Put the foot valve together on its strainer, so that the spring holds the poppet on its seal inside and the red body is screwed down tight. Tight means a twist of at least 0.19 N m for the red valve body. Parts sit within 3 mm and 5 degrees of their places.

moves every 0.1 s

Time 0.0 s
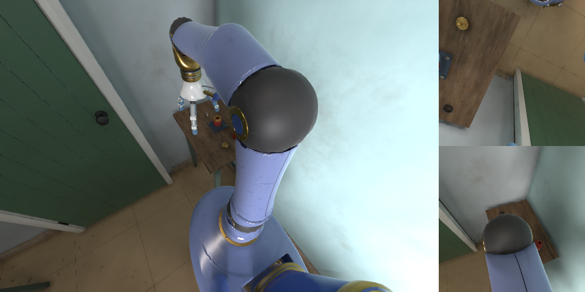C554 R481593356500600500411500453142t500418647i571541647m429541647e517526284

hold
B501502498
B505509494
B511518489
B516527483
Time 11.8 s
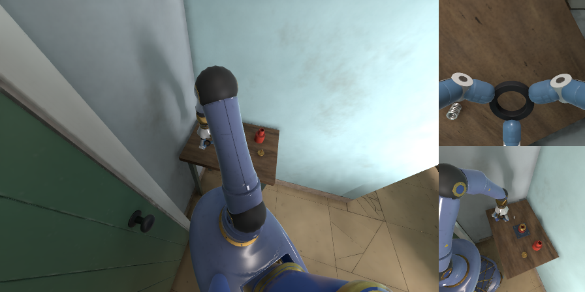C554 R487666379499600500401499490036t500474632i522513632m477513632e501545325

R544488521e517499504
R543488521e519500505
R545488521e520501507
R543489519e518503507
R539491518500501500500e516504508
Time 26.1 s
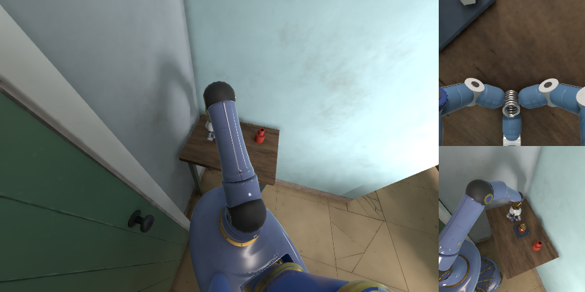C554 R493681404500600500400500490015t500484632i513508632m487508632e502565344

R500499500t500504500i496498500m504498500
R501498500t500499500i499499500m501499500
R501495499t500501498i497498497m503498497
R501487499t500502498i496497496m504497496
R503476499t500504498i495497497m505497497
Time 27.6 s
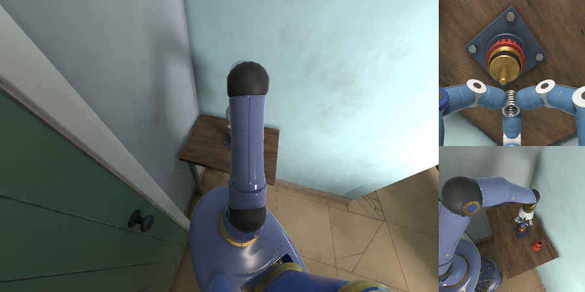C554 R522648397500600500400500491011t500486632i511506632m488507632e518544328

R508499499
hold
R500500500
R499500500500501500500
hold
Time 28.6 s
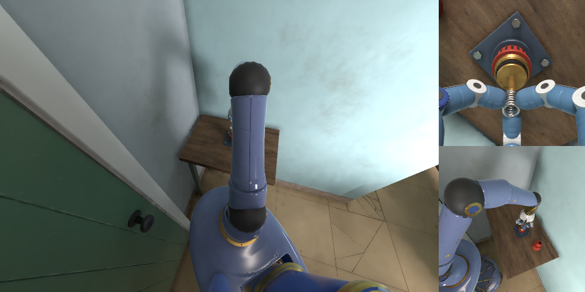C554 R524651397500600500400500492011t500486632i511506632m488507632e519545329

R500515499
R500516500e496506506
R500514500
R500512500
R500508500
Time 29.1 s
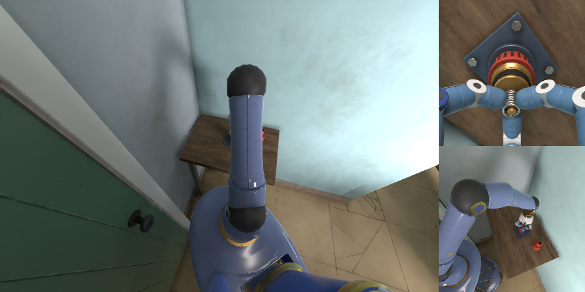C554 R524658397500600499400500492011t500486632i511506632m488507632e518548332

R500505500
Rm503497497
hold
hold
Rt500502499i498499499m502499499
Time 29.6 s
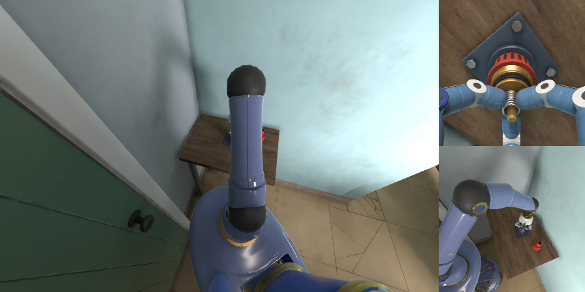C554 R524660397500600500400500492011t500486632i511507632m488506632e518548333

R500500500500499500500t500500499i500499500m500500501
Rt500499500i501500500m499501500
Rt500498500i502501500m499501500
R500500500500499500500t500498500m498501500
R500499500t500497500i503502500m498501500
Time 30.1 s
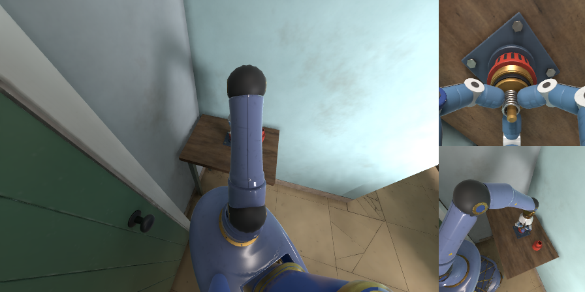C554 R524660397500600500400500490015t500483632i513507633m487508632e518548333

R500496500t500492500i508505500m493504500
R500493500500499500500t500487501i512507500m488507500
R500485500500492500500
R504478500501485500500i507504500
R519478500500482500500t500498500m497502500
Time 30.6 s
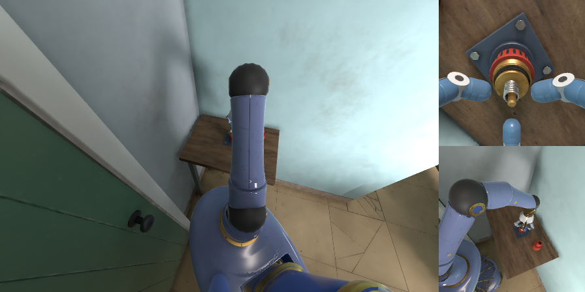C554 R525654397500600500402500479042t500470633i525514633m475514633e519546330

R536483501500482500500
R548493501500481500500
R551503501500481500500
R552508501500482500500
R548508501500482499500
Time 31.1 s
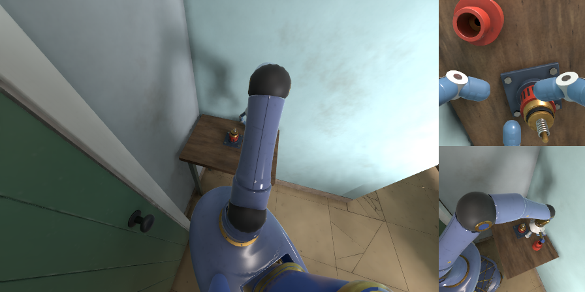C554 R546651397499600500414499450045t500469633i527515633m474515633e532547330

R541507500500482499500
R533506501501482500500
R524504501501481500500
R515502500500482499500
R507501500500489499500
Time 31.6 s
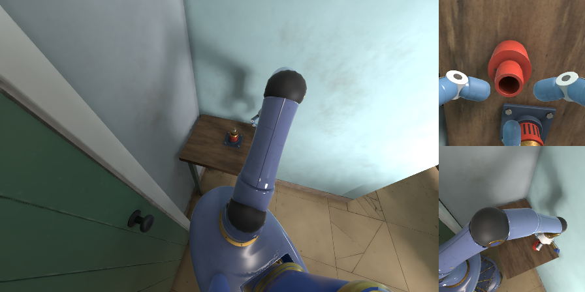C554 R564654398500600500438500421045t500469633i527515633m474515633e542551332

hold
hold
hold
hold
R500505500t500501500i498499500m502499500
R500510501t500499500i498499499m502499499
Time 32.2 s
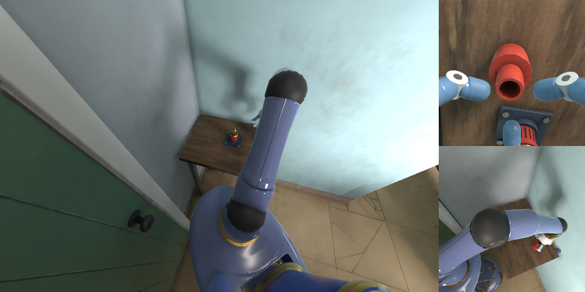C554 R565655398500600500441500420044t500470633i526515633m474515633e543551332

R500515501t500502499i495497498m505497498
R499517501i499500500m501500500
R499519500i500500499m500500499
R500518500t500501500i501501501m498501501
R500513500
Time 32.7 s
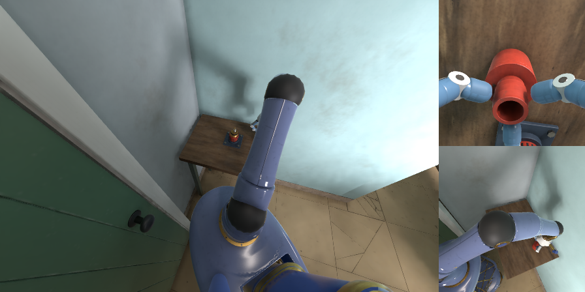C554 R564664398500600500441500420040t500471632i524514631m476514631e544555335

R500508500e506503501
hold
hold
R500500500
hold
Rt500503500i498499500m502499500
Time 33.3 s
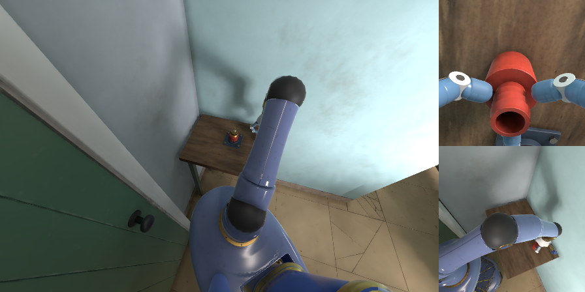C554 R564667398500600500441500420041t500472632i524514632m475514632e545556336

Rt500505500i496498500m504498500
Rt500505500i496497500
R500500500500499500500i496497500m504498500
Rt500503500i496497500m504497500
Rt500498500i496498500m504497500
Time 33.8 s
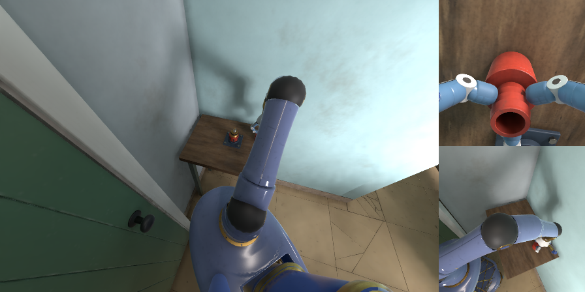C554 R565667398500600500441500419029t500477632i519511632m480512632e546556336

Ri496498500m499500500
R500500500500499500500t500503498i496498497m505497497
Rt500512494i486492490m515491490
Rt500519489i478487481m524487481
R500499500500499500500t500515491i480489484m520488484
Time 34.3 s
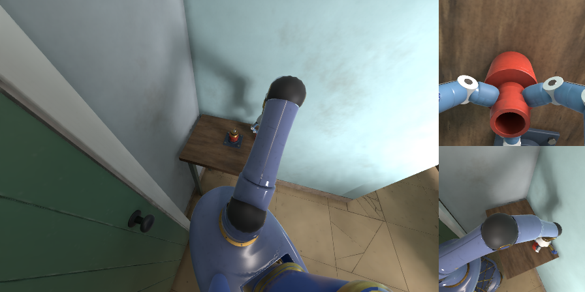C554 R564667398500600500442500418025t500478631i517509632m482510632e546556336

R500498500t500513492i481489485m519489485
R500495500m520489485
R500486500
R497477499t500516490i480488483m523488482
R485467499500498500500t500518488i478486480m525487479
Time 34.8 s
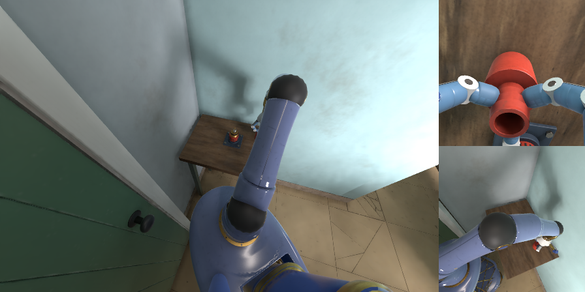C554 R564662398500600500443500418025t500479632i516510632m481510632e545554334

R473462499500497500500t500519487i476485477m527486476
R466461499500496500500t500519486
R464464498500495500500
R462464498499495500500
R461466498499495501500
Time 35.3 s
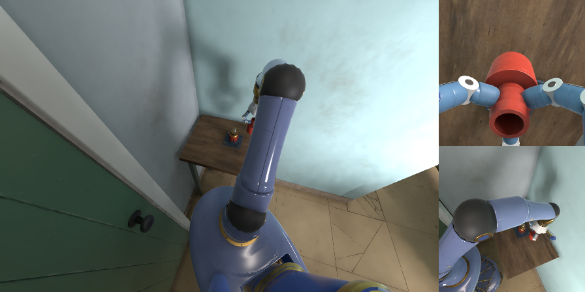C554 R547643397501600500449500414025t500479632i515510631m481510632e536544326

R460471499500495501500
R461478499500495500500
R464487499500495500500m528487475
R469494499500496501500
R479498498
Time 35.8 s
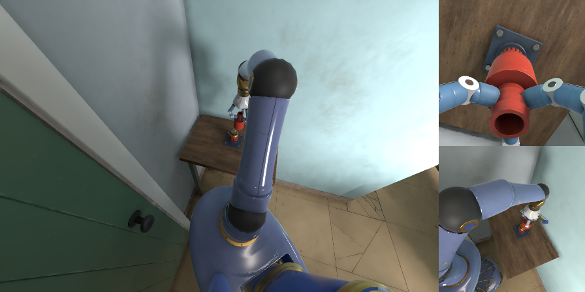C554 R528634397500600500457500410025t500479631i515510631m481510632e529540322

R486498499499499500500
R493498499500499500500
hold
hold
hold
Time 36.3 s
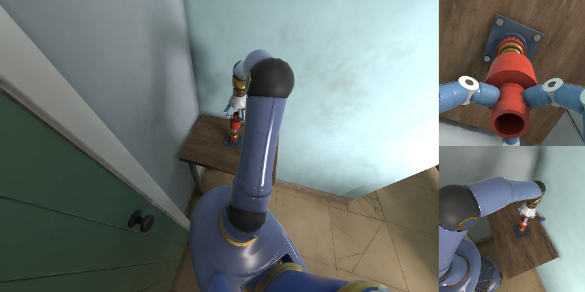C554 R524634396500600500458500409025t500479631i515510631m481510632e527540322

R500505501i477484478m529488475
R501513501
R501518500
R500520500
R500518500500500500500
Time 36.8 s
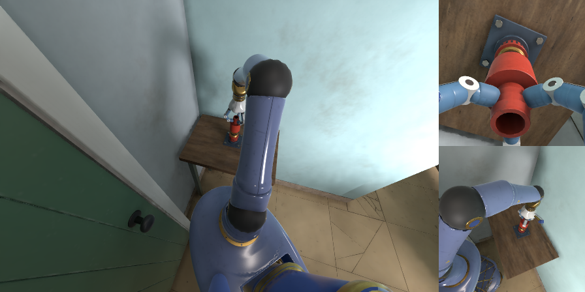C554 R524641397500600500458500409025t500479632i516510632m481510632e528542325

R500516500
R500513500
R500511499
R500509499
R500506500
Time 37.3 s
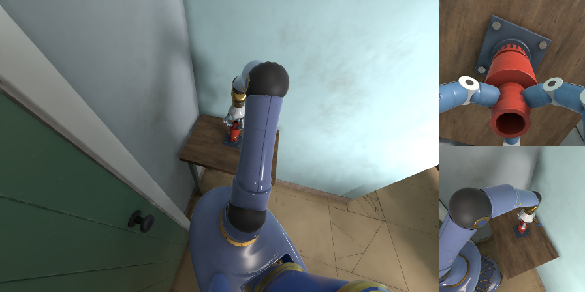C554 R524649397500600500458500409025t500479632i516510632m481510632e528544328

R500502500
hold
hold
R500499499500523500500
R500499499500546500500
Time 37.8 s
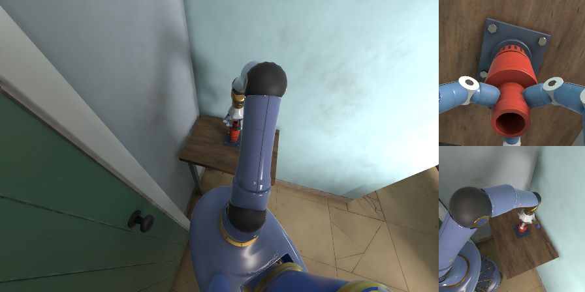C554 R524650397500600500439500421025t500479632i516510632m482510632e527544328

R500500499500555500500
R500500499500556500500
R500500499500556500500e483500500
R499500498500556500500
R499500498500556500500m529488475
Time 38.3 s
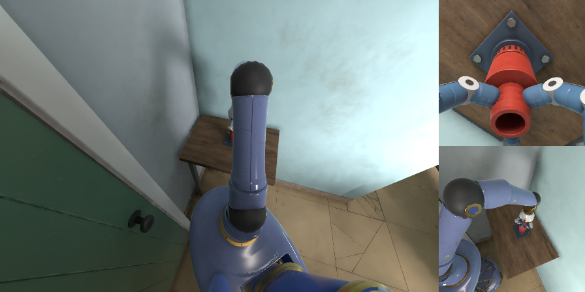C554 R524650396500600500401500514025t500479631i516510632m481511632e519544328

R499500498500556501500
R499500498500555500500
R499500498499556500500
R499500499499556500500
R498500499500556500500
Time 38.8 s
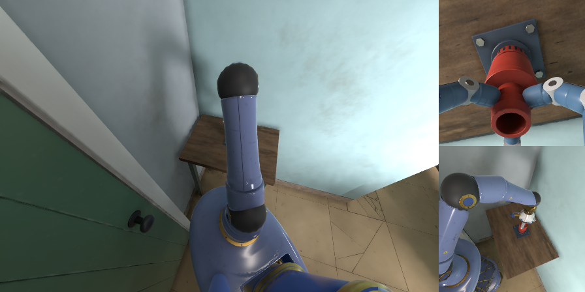C554 R524650397500600500462500593025t500479631i516510632m482511632e512545329

R498500499500555500500
R498500499500555500500e482504502
R498500499500556500500
R498500499500556500500
R498500499500556501500
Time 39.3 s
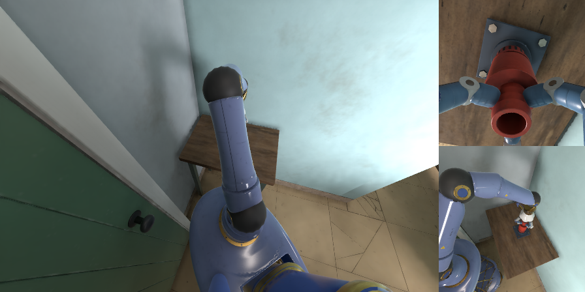C554 R524650397500600500561500579025t500480631i517510632m482511632e504547329

R498500499500556500500
R498500499499556500500
R498500500499556500500t500518487i475483476m529488474
R498500500500556500500e481511503
R498500500500556500500
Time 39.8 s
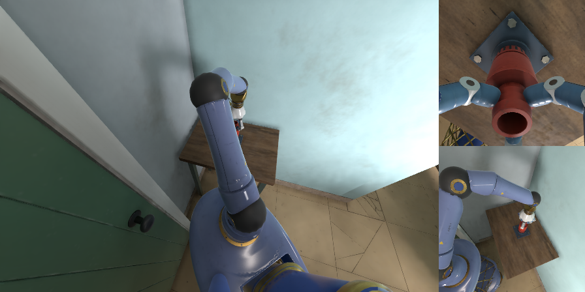C554 R524650397500600500599500487025t500480632i518510632m483512632e495551331

R498501500500555500500
R499501500500556500500
R499501500500556501500i474484477m528487475
R499501500500553501500
R499501500500532500500
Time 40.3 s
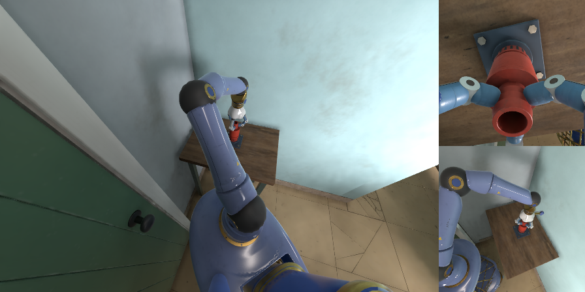C554 R524650397500600500544500410025t500480632i519510632m484513632e488557332

R499501500499512500500
hold
Ri473486476m527486475
R499502500t500514491i478489484m522489483
Rt500505497i491495496m509496495
R499501500t500499500i500500501m500500501
R499500500t500499500i501500500m499501500
R499500500500496500500t500498500i501501500m498501500
